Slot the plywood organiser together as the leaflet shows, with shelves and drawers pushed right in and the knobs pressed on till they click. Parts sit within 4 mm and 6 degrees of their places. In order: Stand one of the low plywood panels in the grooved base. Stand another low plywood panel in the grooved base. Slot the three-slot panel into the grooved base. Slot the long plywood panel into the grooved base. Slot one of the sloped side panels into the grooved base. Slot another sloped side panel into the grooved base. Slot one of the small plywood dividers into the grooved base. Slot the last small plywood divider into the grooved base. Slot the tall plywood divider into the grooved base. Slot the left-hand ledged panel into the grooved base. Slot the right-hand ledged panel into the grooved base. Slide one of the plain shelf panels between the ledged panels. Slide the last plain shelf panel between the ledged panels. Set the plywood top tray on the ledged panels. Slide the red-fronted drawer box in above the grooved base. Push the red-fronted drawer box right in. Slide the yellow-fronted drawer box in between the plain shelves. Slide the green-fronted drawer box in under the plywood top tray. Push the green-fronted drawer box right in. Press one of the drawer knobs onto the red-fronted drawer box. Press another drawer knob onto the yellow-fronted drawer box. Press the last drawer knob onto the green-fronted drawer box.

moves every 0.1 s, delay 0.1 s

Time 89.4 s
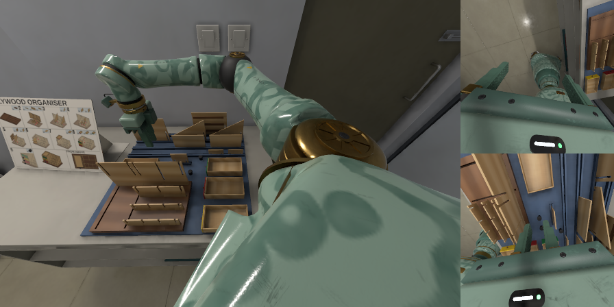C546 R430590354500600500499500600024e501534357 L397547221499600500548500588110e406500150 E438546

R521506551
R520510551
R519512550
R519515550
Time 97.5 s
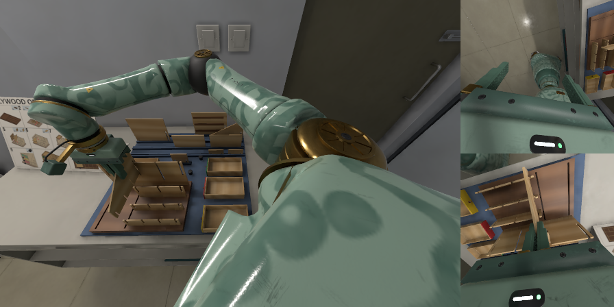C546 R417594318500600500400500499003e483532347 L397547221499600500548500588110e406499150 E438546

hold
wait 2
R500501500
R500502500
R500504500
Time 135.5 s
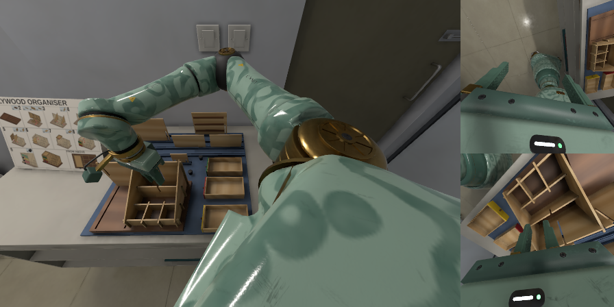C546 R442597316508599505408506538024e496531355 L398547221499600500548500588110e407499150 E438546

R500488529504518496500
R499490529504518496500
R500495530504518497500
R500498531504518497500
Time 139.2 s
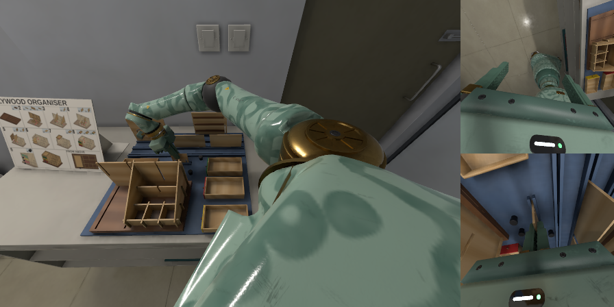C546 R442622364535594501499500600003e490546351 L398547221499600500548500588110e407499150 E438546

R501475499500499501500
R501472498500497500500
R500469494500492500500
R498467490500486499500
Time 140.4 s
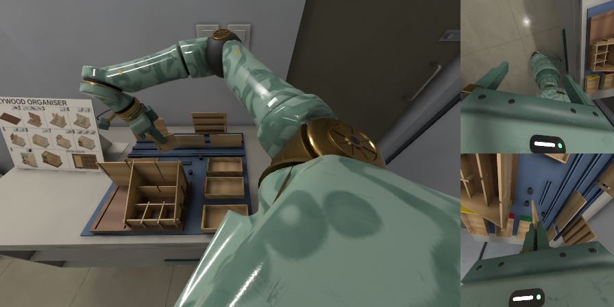C546 R439587351529594520445499584003e494523352 L398547221499600500548500588110e406499150 E438546

R498482481499481500500
R498484482499481500500
R498486482500481500500e501492498
R498488482500481500500
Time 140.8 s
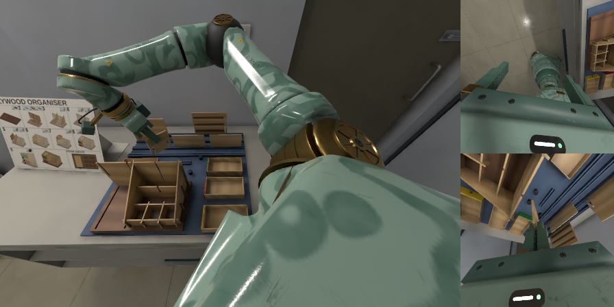C546 R438580343522594527424499565003e494517351 L398547221499600500548500588110e407499150 E438546

R498490482500481500500
R498491482500480500500
R498494483500481500500
R498497484500481500500
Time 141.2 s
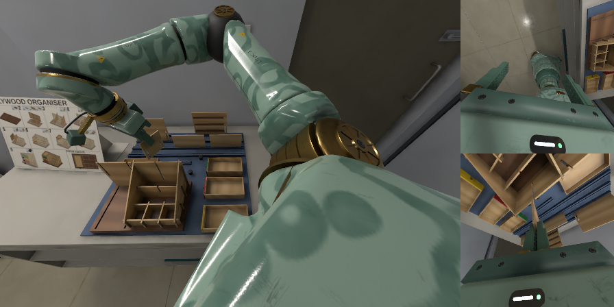C546 R437576337514594531410499544003e494514350 L398547221499600500548500588110e407499150 E438546

R498500485500481500500
R499502485500481500500
R498506486500481500500
R498509488499483500500
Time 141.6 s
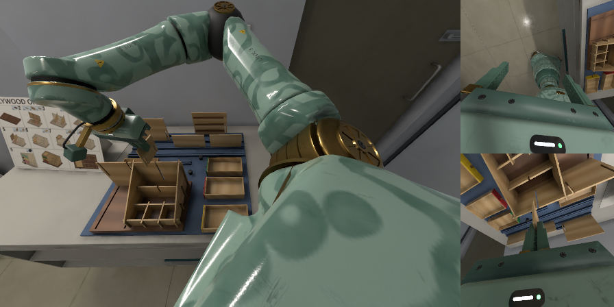C546 R436576330505594534401499517003e494513349 L398547221499600500548500588110e407499150 E438546

R499511492499488500500
R500511496500494500500
R501508499500497500500
hold
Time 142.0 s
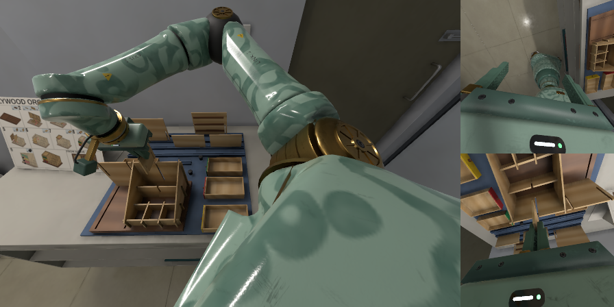C546 R435581326499594535400499499003e493514349 L398547221499600500548500588110e406499150 E438546

hold
hold
hold
R500502500
R499504500
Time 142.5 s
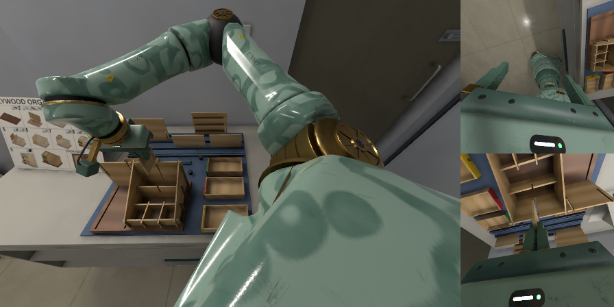C546 R436581326499594534400499498003e493515350 L398547221499600500548500588110e407499150 E438546

R499506500
R500509500
R501516499
R501522499
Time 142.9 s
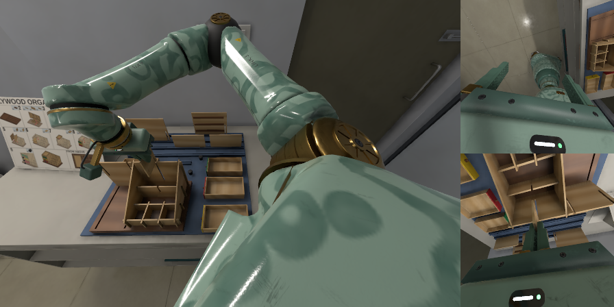C546 R435585327499594534400499498003e493517350 L398547221499600500548500588110e407499150 E438546

R500526499
R500527500499499500500
R501523500
R501516500500500500500
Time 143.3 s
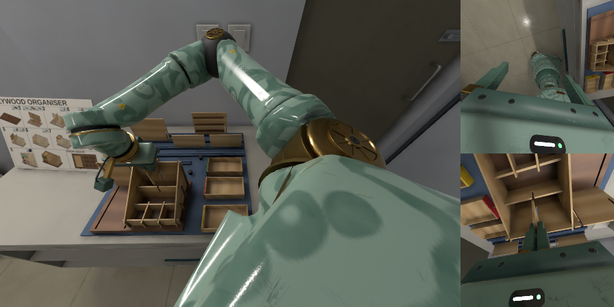C546 R435596326499594534400500497003e491522350 L398547221499600500548500588110e407499150 E438546

R500508499
hold
hold
R501500500
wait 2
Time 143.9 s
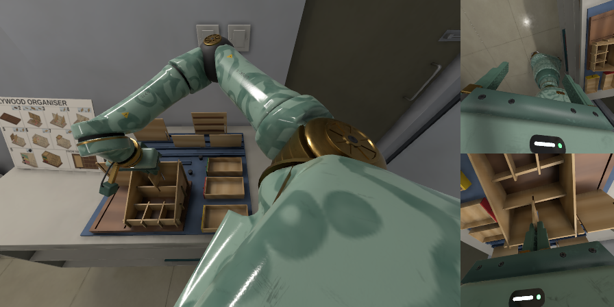C546 R435599326499594534400500498003e490525350 L398547221499600500548500588110e406499150 E438546

hold
R500503500
R500508500
R501512500
R501514500
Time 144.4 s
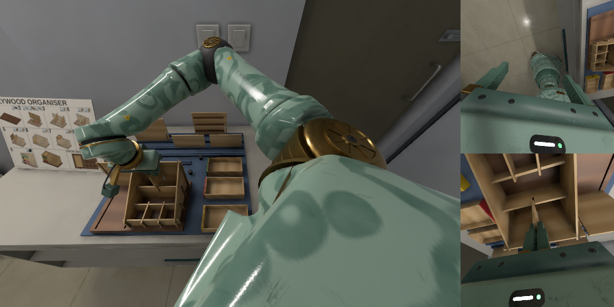C546 R435602326499594534400500498003e489526350 L398547221499600500548500588110e406499150 E438546

R500516500
R500517500
R501517500
R501517500
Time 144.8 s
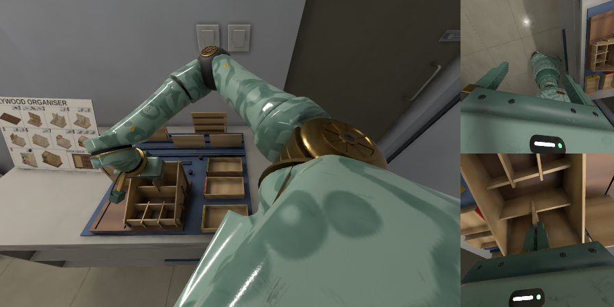C546 R436609326499594534400500498003e488530350 L398547221499600500548500588110e407499150 E438546

R501517500
R500517500
R500514500
R500509500
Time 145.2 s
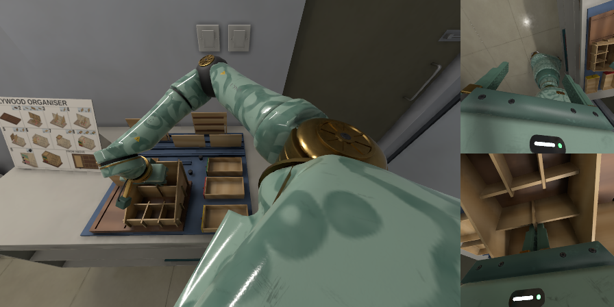C546 R436616326499594534400500498003e487534350 L398547221499600500548500588110e406499150 E438546

R501505500
hold
hold
hold
hold
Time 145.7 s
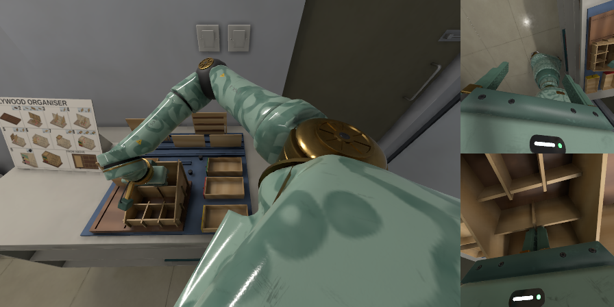C546 R436617326499594534400500498003e487536350 L398547221499600500548500588110e406499150 E438546

R501502500500500500515
hold
R500501500
hold
hold
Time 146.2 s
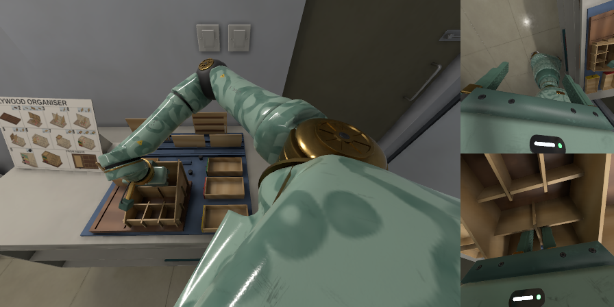C546 R436618326499594534400500498018e487536350 L398547221499600500548500588110e407499150 E438546

hold
hold
R500489500e502497501
R501478500500501500500
R503468499499503500500
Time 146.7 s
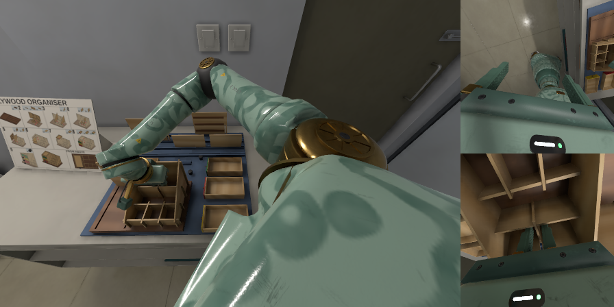C546 R436615326499594534400500498018e487535350 L398547221499600500548500588110e407499150 E438546

R505462498498506501500
R509459501497512502500
R513461506497517502506
R515465513496519502500
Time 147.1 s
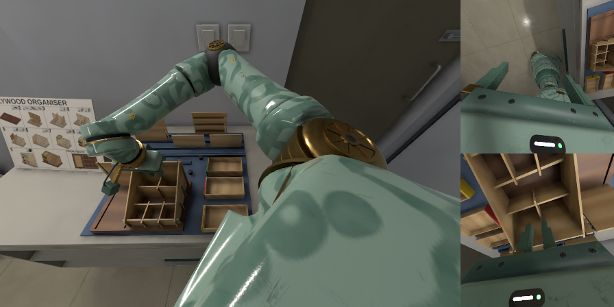C546 R438599327501595531401497510018e492528352 L398547221499600500548500588110e407499150 E438546

R517470518496519502500
R518476524496519502500
R518480529497519502500
R518484534497519502500
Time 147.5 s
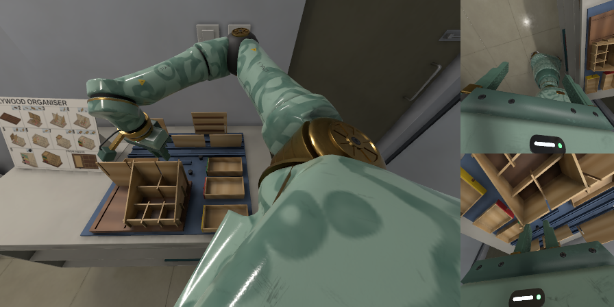C546 R445587335505597524407495537024e503523356 L398547221499600500548500588110e407499150 E438546

R519487538497519502500
R520491541497518502500
R520493544497518503500
R519496546498519503500
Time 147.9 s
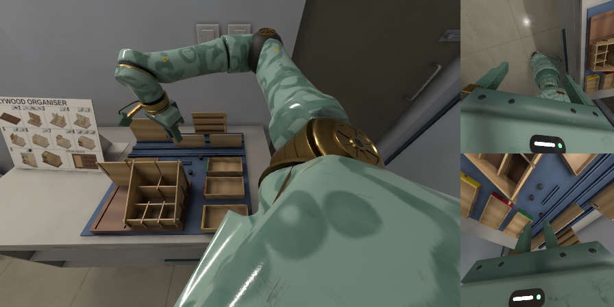C546 R453583351507598518421495561024e517523359 L398547221499600500548500588110e407499150 E438546

R519498548498519502500
R519501550498519502500
R519503550498518503500
R520505551498518503500
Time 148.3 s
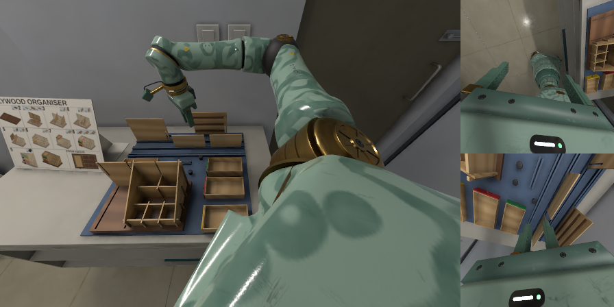C546 R461582372508599512441495581024e528526360 L398547221499600500548500588110e407499150 E438546

R519506550498519503500
R518508549498519503500
R517510548498518503500
R517511546498518503500
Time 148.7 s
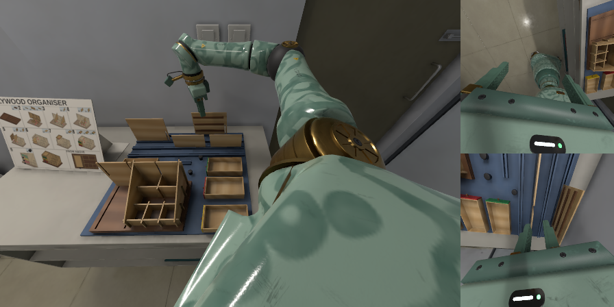C546 R470585393506600506465497594024e533529360 L398547221499600500548500588110e407499150 E438546

R516512544498518503500
R514513538498518503500
R512515532499516503500
R508515521500511502500
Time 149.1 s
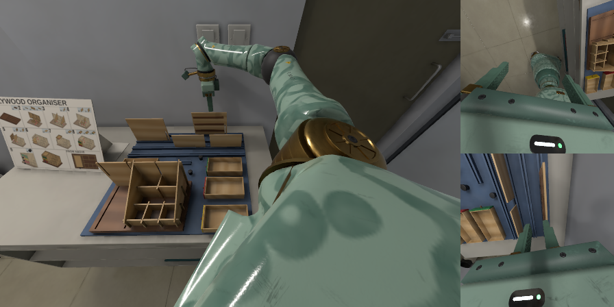C546 R477591410503600500491500600024e529532361 L398547221499600500548500588110e407499150 E438546

R503513511500506501500
R500508503
R499503500
hold
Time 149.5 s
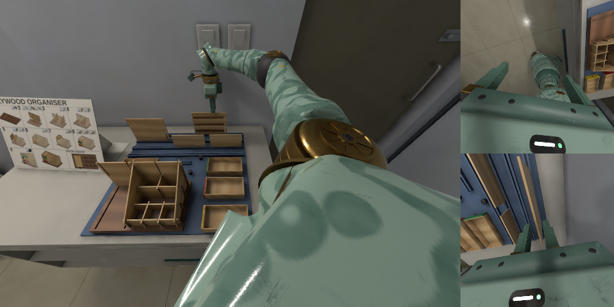C546 R478595415501600500499500600024e526534361 L398547221499600500548500588110e406499150 E438546

hold
hold
R500506499501500500500
R500512498
R500515498
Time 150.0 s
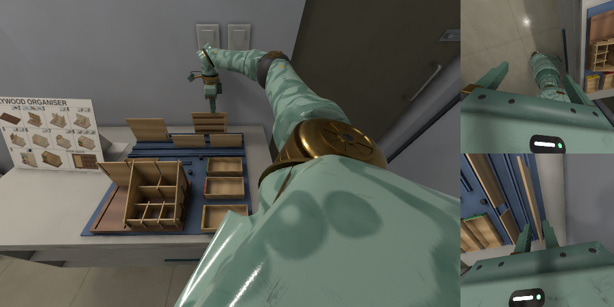C546 R478596415501600501499499600024e526535361 L398547221499600500548500588110e407499150 E438546

R500514499
R500509500
hold
hold
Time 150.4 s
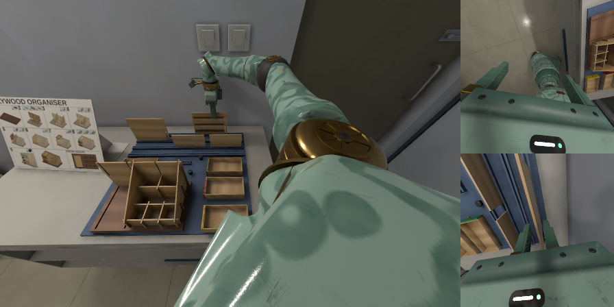C546 R478602414501600501499499600024e526537361 L398547221499600500548500588110e407499150 E438546

R501499499501500500476
hold
R501499500500500500500
R500499500
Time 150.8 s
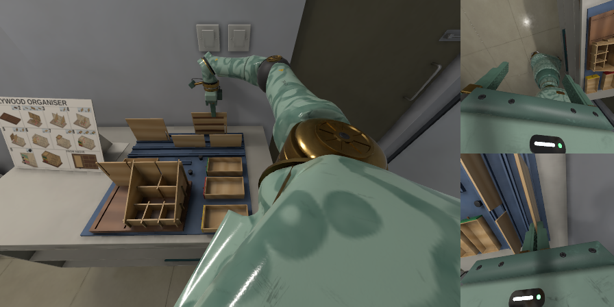C546 R479602414501600502499498600003e527537361 L398547221499600500548500588110e406499150 E438546

hold
hold
hold
R500491500
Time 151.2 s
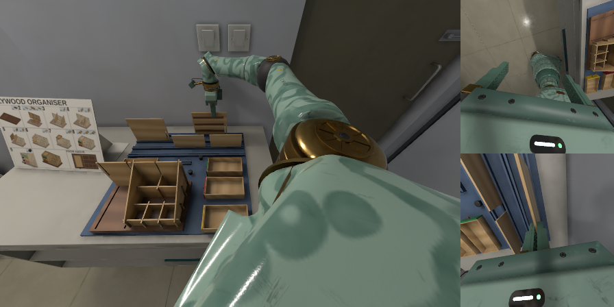C546 R478602414501600501499499600003e527537361 L398547221499600500548500588110e407499150 E438546

R500482500
R500475499500499500500
R499472497500497500500
R496470490500492500500
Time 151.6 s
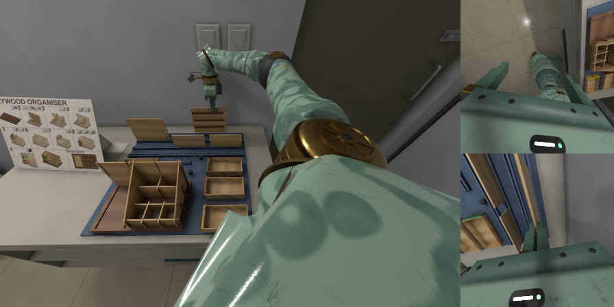C546 R478596414501600501499499600003e527535361 L398547221499600500548500588110e407499150 E438546

R493469482501487500500
R489469475501483500500
R486469470500481500500
R484470466499480500500
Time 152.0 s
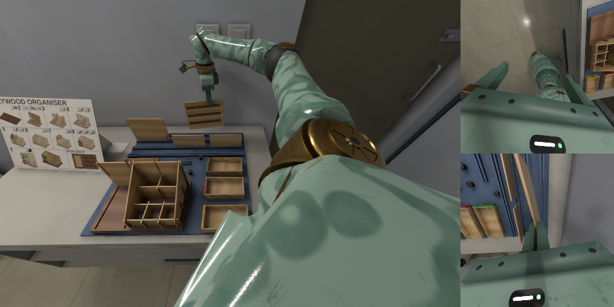C546 R475584408501600503482498598003e530530360 L398547221499600500548500588110e406499150 E438546

R483471464499481500500
R482471460500481500500
R481472457500481500500
R480473455499481500500
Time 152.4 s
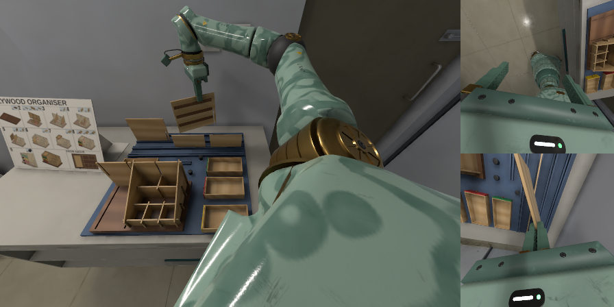C546 R467570391500600503452497588003e532526360 L398547221499600500548500588110e407499150 E438546

R478475454499480500500e489482497
R478478454499480500500e487484497
R479480453499480500500e484486497
R480485454499481500500
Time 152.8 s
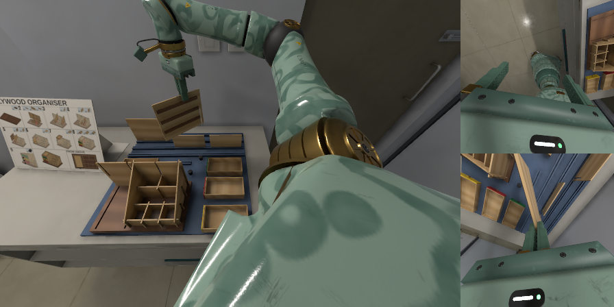C546 R458561375500600502432498573003e528520359 L397547221499600500548500588110e406499150 E438546

R481489459499483500500
R486493469499487500500
R492496480499491500500
R496498490499495500500
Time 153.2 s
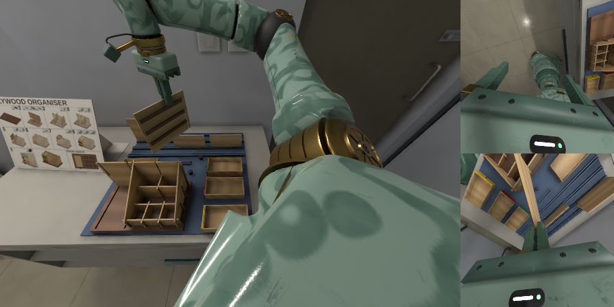C546 R450556357499600501416499554003e522516358 L398547221499600500548500588110e407499150 E438546

hold
hold
hold
B501500502
B504502507
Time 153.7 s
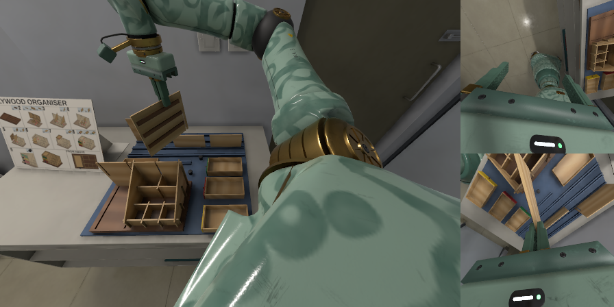C546 R450556356500600501414499551003e521515357 L398547221499600500548500588110e407499150 E438546

B509505514
B515508521
R498500499 B519511527
B522513532
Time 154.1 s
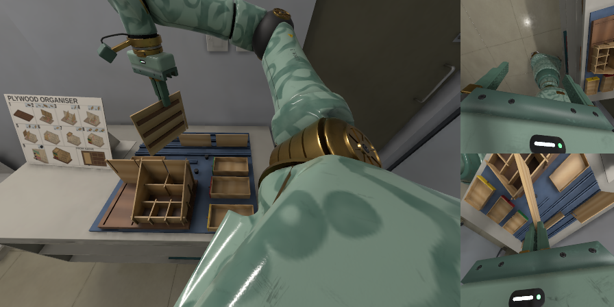C546 R449556356499600500414499551003e518515357 L397546221499600500548500588110e406499149 E438546

B524514535
B524514536
B524514536
B523513534
